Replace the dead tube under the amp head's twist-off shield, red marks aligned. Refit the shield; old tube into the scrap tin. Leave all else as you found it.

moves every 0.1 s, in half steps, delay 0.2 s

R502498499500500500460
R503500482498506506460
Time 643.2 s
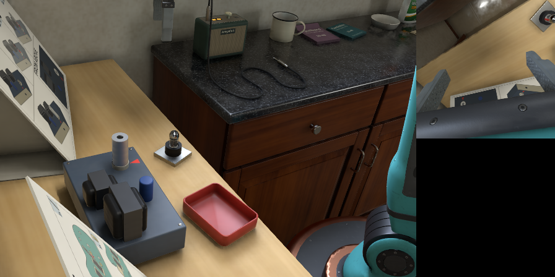C535 R482596490500600500524500403110

R503506457498512512460
R505512428498520520476
R505516409496528526500
R504518399496532532500
R502520396498532535500
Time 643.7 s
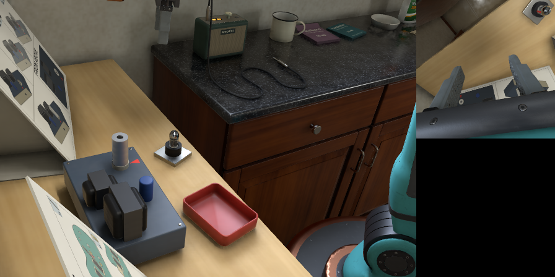C535 R482598482492600499515501401065

R503520394500532534500
R505520395500532534500
R505520395502534534500
R505520395504534535500
R505520395507532533500
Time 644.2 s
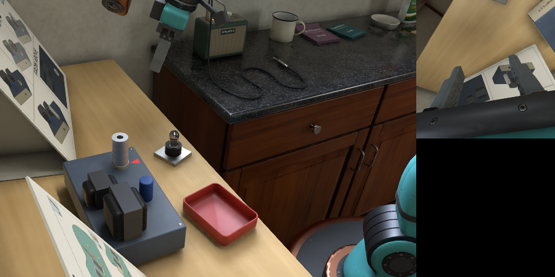C535 R483603460469595504490501400065

R504520397507532533500
R504520397509532532500
R504520397509532532500
R504520397512532531500
R504518397513532531500
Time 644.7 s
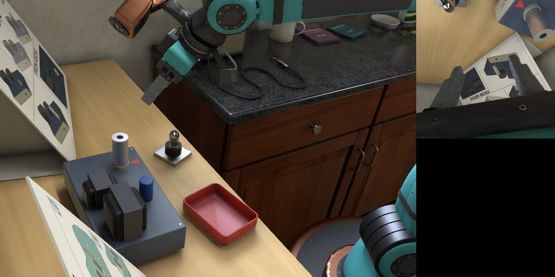C535 R483608437449584520464501407065

R506518399514532529500
R505518401515530527500
R505516414514528523500
R505512430513522519500
R503506455509516513500
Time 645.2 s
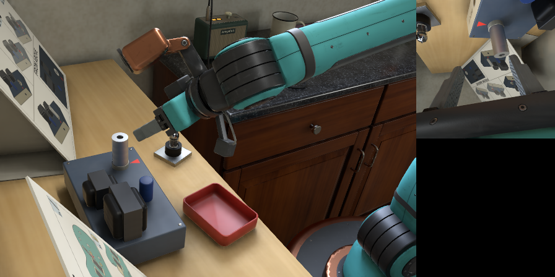C535 R484613415440568542443500418065

hold
hold
hold
hold
hold
hold
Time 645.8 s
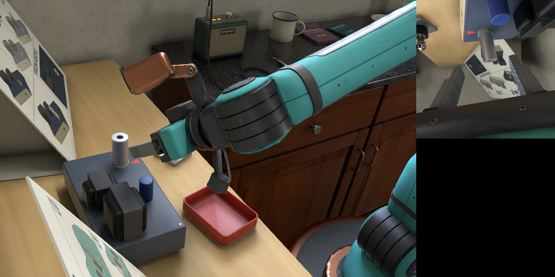C535 R484614407439561551436500423065

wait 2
R485510514
R469522526
R456534535501500498500
R453536536501500498494
R453534538
R453532538500498500494
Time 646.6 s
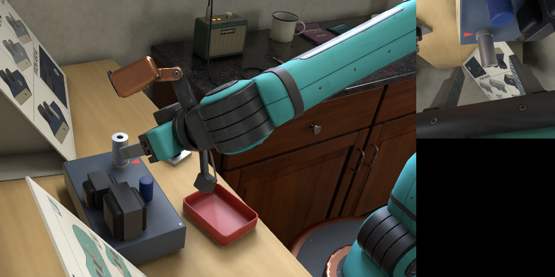C535 R479619411440562551436500423063

R458526535
R463518531499500502494
R477510520
R491504510499500502495
hold
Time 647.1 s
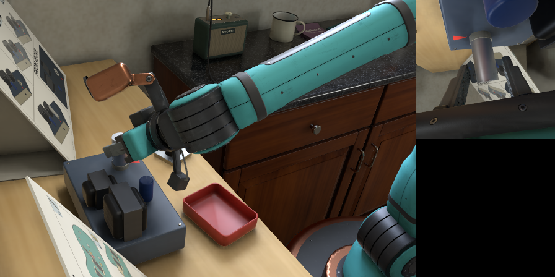C535 R469625419440562550436500423047

R502498501500500500494
R502496501
R502496501500500500494
hold
R502498501500500500494
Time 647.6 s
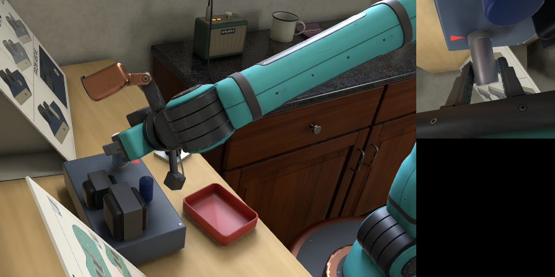C535 R468626419440562550436500423030

hold
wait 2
R500498500500484500494
R501496498500468500500
R501496498500456500500
R501496496500454500500
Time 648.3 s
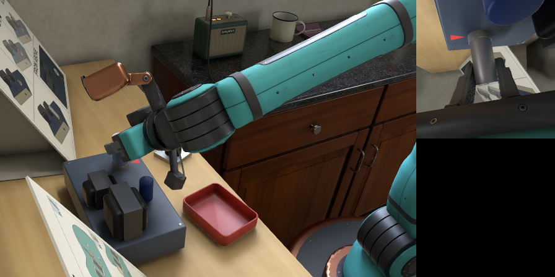C535 R468625419439562549438500422028

R501496496500454500500
R501496496501454498500
R501496496501454498500
R503496497501454498500
R503496497500458500500
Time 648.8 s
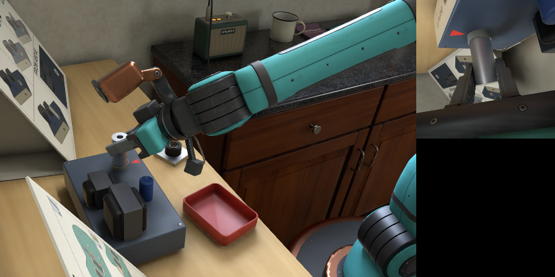C535 R468625418426562526467499406028

R503496497500464500500
R502496499502468501500
R502496499502472501500
R502496499502474501500
R502496499502474501500
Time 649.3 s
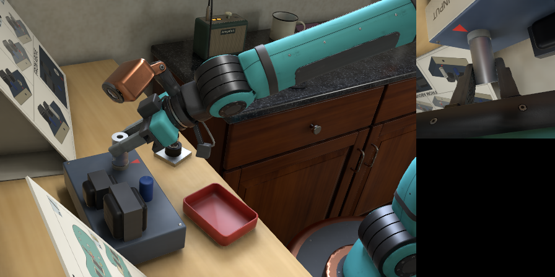C535 R467625418422562501498499400028

R502496499500474500500
R504496499500472500500
R504496499502472501500
R504496499502470501500
R504496499502464501500
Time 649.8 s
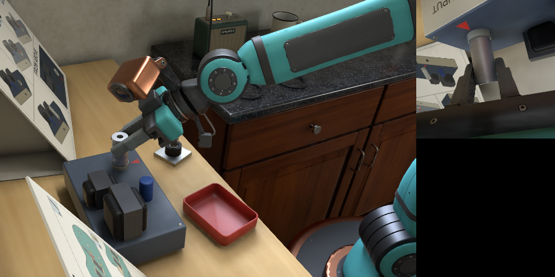C535 R468625417423562485518499402028

R505496497502458501500
R505496497502456501500
R505496497500456500500
R505496497500454500500
R505496497499454502500
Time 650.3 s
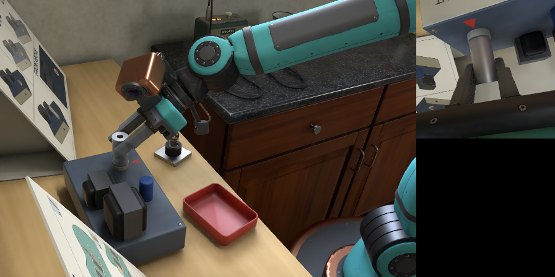C535 R468625416430562464545499411028

R505496497499454502500
R505496497501454502500
R504496499502454501500
R504494499500460500500
R502490501
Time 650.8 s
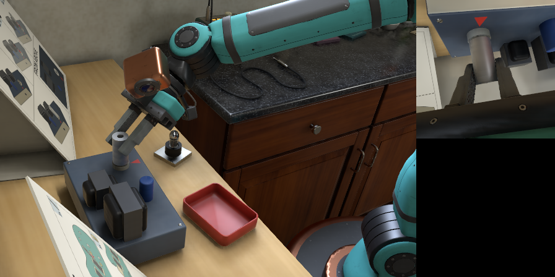C535 R469625415447562442573499432028

R502490501500490500500
hold
hold
hold
R502470499502500501500
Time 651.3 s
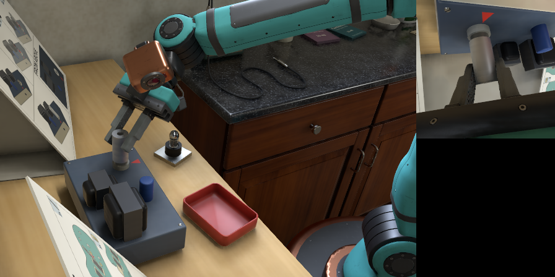C535 R469624415458561433584499446028

R502442501
R500418508
R492416520501500502500
R477442547
R463476574
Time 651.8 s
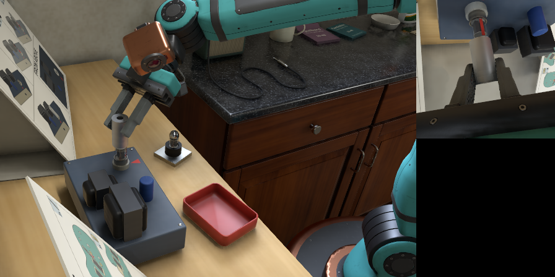C535 R469614416458562434584500446028

R455522585
R458554581
R466578571
R471588562
R475594553
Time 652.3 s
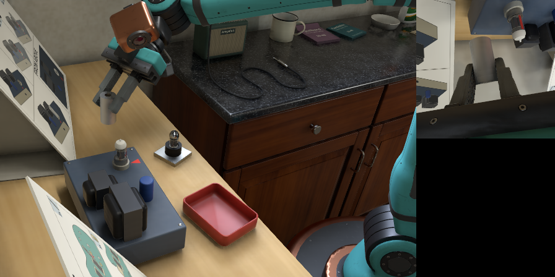C535 R461613430457561434584500446028

R479592542
R487578528
R496562511
R501534502
R502514501
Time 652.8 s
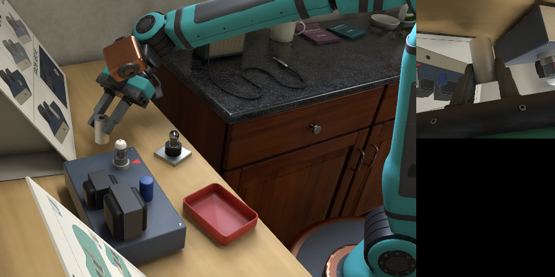C535 R455634442457561434584501446028

hold
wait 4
R503496497
R502496494
hold
hold
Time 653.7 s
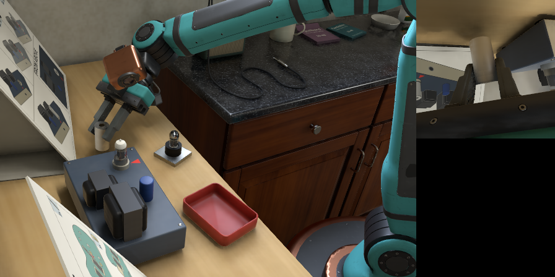C535 R455638442457562434584501446028

hold
R504508501
R504520501499500498500
R504526501
R502520499
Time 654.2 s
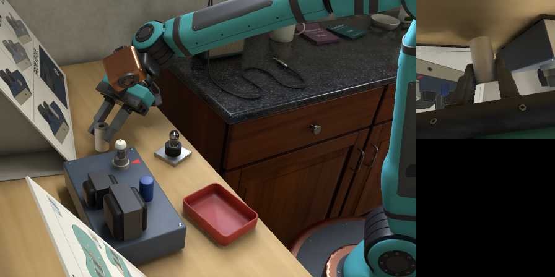C535 R455639442457562434584501446028

R502510499
hold
hold
hold
R502498499499500502518
hold
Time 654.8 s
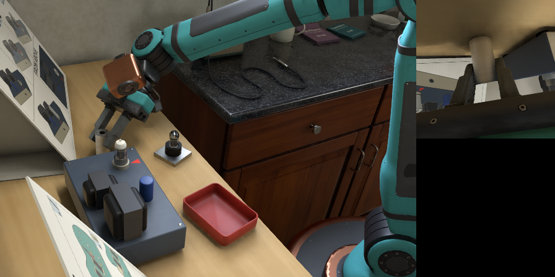C535 R455642442458562434584499446028

hold
hold
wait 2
R502466499502500501500
R505436497502502501496
R517418491502512501500
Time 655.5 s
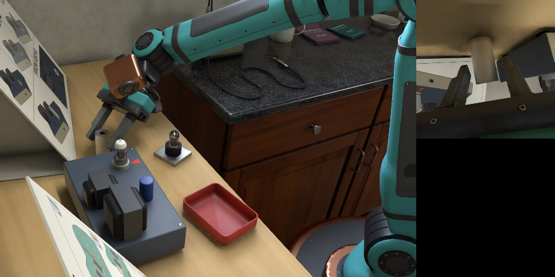C535 R455642442457561433584500446046

R532426483500524500500
R547444475500536500500
R555460471500542500500
R560470468502544501500
R562476469502546501500
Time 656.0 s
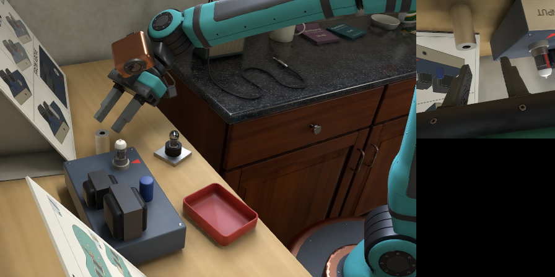C535 R461628439448562441575500434042

R561478466502546501500
R557478463500548500500
R548482458501546498500
R541486454502546499500
R532490456502540501500
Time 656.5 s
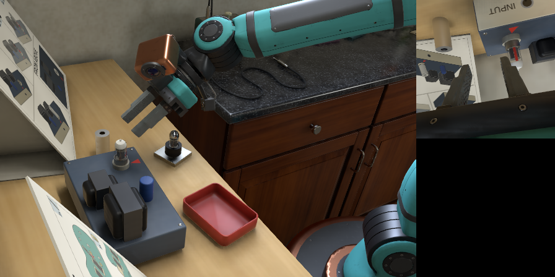C535 R473623432431563463547500412042

R523492459502534501500
R518494462500530500500
R513496464500526500500
R512496466499524502500
R509496478499516502500
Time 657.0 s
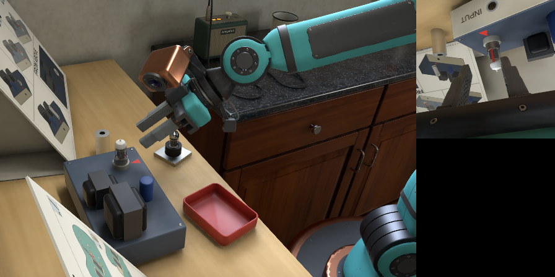C535 R479622422424564485520501402042

hold
hold
hold
hold
hold
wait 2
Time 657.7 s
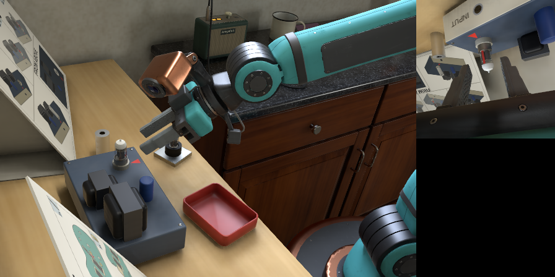C535 R480622419423563491512501401042

hold
R484506499498500499493
R466512496
R451520496498500499496
R451520496
R456518495
R461514497
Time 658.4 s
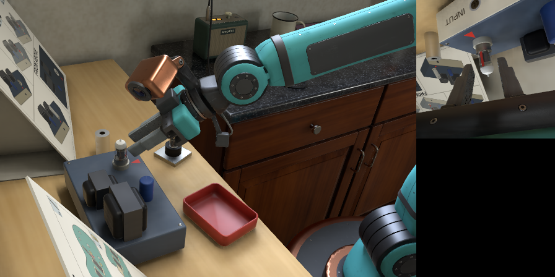C535 R474625418423563491512500401034

R476508497
R490504499
hold
R502498501500500500493
hold
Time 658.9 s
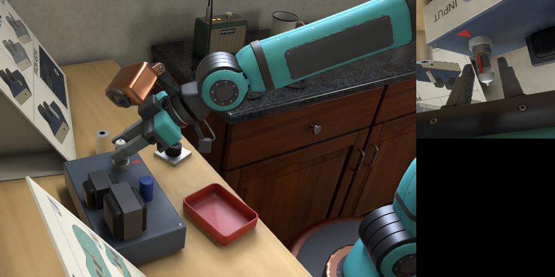C535 R468627417423563491512500401034

R502498501500500500493
hold
R502498501500500500493
hold
hold
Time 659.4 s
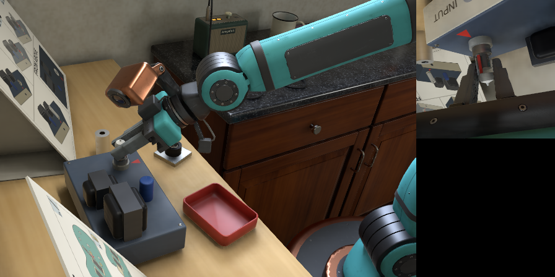C535 R468628417423563491512500401020

hold
R502482501
R504464501
R511442497501496496500
R521440492501492490500
R538458486504484480500
R552478480504478474500
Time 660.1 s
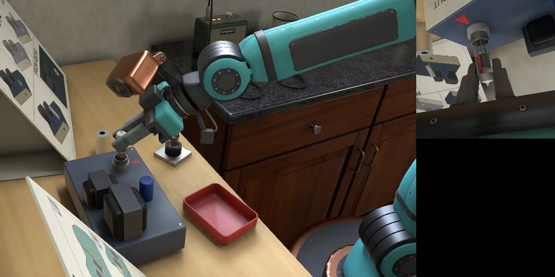C535 R468623417424564491512500401020

R561494477506472468500
R564498476508472467500
R564500476511472466500
R564504476511472466500
R563506478512470466500
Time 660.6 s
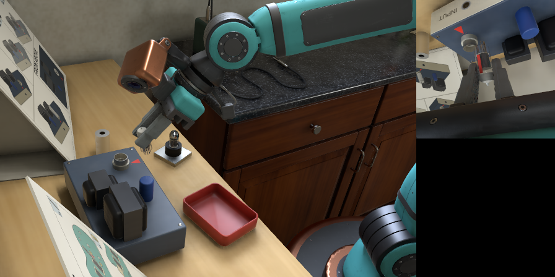C535 R480618413442579482530500405020

R563510479514470467500
R560516481516472469500
R558520480516472469500
R556526482518472470500
R556532482520472470500
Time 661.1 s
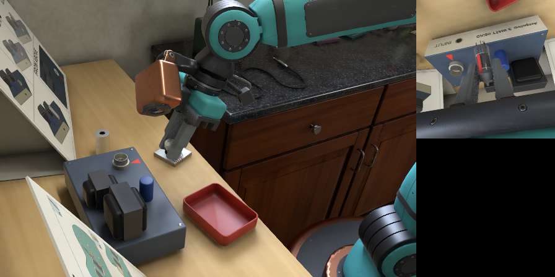C535 R492620408464591481548500412020

R555536483521472471500
R555536483521472471500
R553534485523472472500
R553534485525472474500
R551534484524472476500
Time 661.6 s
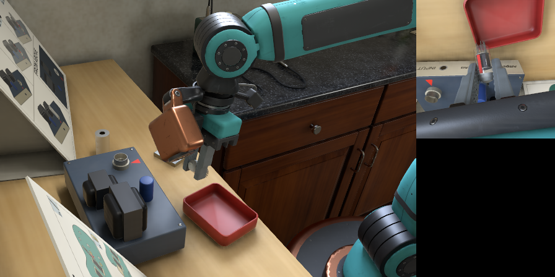C535 R505628404491599492567500426020

R548534486523474478500
R541526488520478483500
R531520493517484486500
R520510496
hold
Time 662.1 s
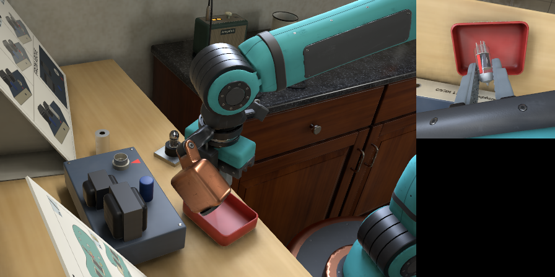C535 R516635401507599509581500441020

hold
R502498501500498500500
hold
hold
R497524497
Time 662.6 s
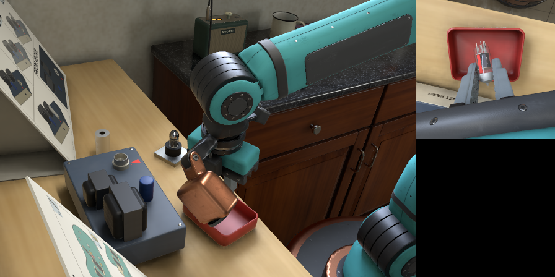C535 R517636401509599512582500443020

R494548492
R494560492502500501500
R495550494
R501530498
hold
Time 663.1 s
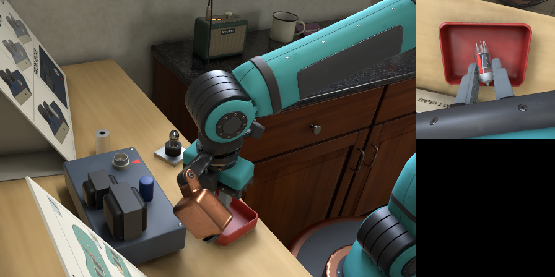C535 R516644399509599513582500443020

hold
hold
R502498501500500500511
hold
hold
hold
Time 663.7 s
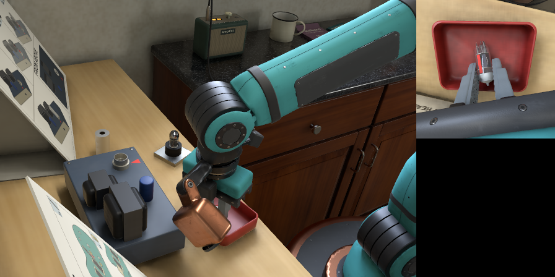C535 R516647399509599513583500444028

hold
hold
hold
R501468502
R502442507498500501511
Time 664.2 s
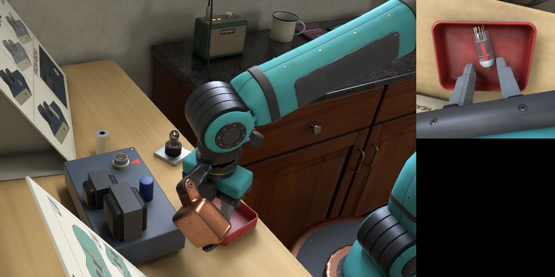C535 R516647399509599513583500444031

R503428530487502509500
R506438556476502516500
R507454580470504522500
R506470590467502525500
R503480593465504525500
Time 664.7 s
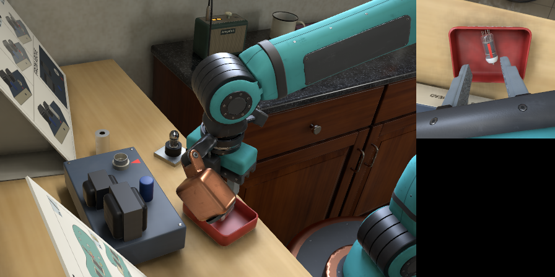C535 R516637403505600507582500443042

R499484592465502527500
R491488589465504527500
R485490590467504527500
R475496589467504527500
R465500586467502527500
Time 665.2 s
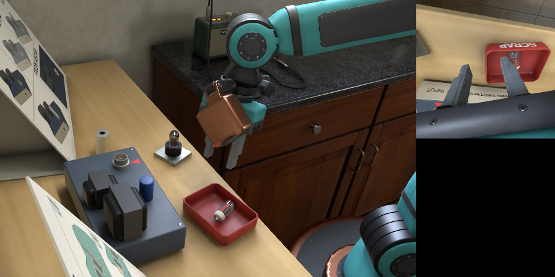C535 R516632423486597479581499441042

R458508583467502527500
R452510582467504527500
R450510581467504525500
R451508577469504526500
R459508565475504522500
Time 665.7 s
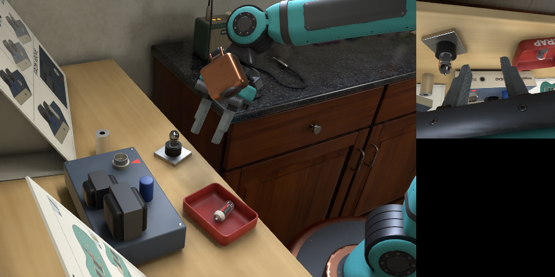C535 R508633442467583455580500440042

R471504548480504517500
R485502527
R495500511496500505500
R499498502499500502500
hold
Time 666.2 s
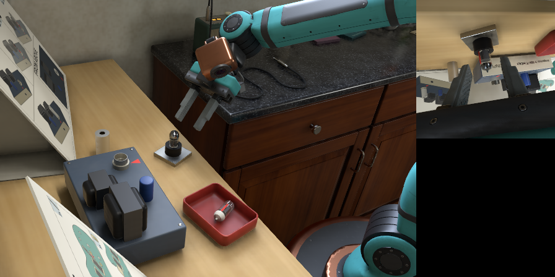C535 R500634455454567442578499438042

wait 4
R503498497
hold
hold
hold
R492506485500500500492
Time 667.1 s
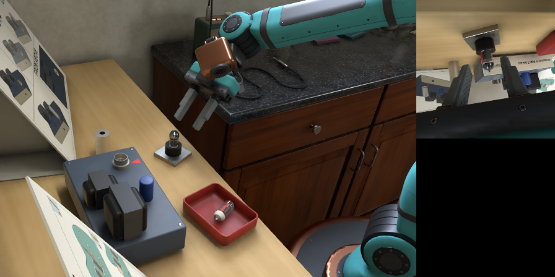C535 R500634456454566441578500438042

R482514471
R474522463
R472524460
R474522463502500501500
R478518468
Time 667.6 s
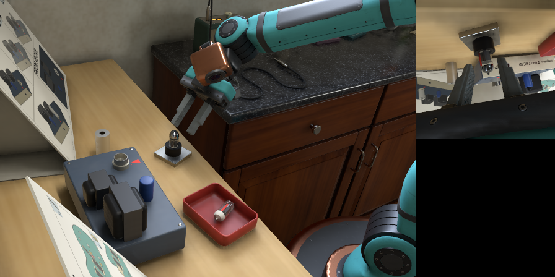C535 R497637452454567441578500438034

R487508479
R495502490500500500500
hold
R502498499500500500492
hold
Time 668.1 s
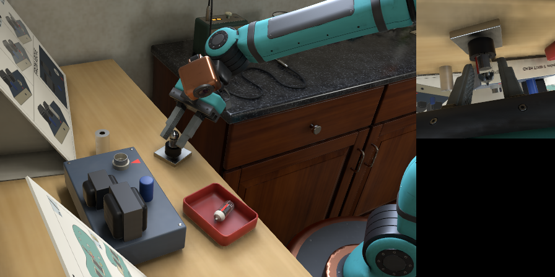C535 R492641446454567442578500438034

R502498499500500500492
hold
R500498500500500500492
hold
hold
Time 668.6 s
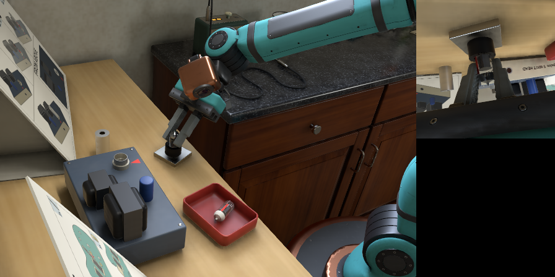C535 R492641446454567442578500438020

R502498499
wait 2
R502470499
R501444498
R495428490499510502500
R487434481499522502500
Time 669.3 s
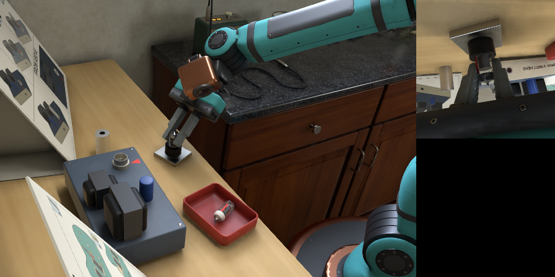C535 R492640446454567442578500438020

R479452473499534502500
R475468467500542500500
R471478464500546500500
R471480464499548502500
R471482466499548502500
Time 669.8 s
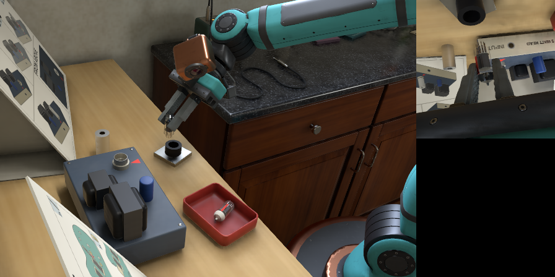C535 R489628443446567449569500428020

R471482466499548502500
R471482466501548502500
R473482467501546502500
R476482470501542502500
R479484473499536502500
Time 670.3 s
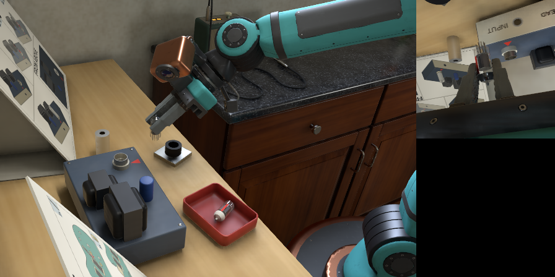C535 R482624434431568474535499406020

R480484475499534502500
R480486475499532502500
R480486475499532502500
R480488475500532500500
R481486473500536500500
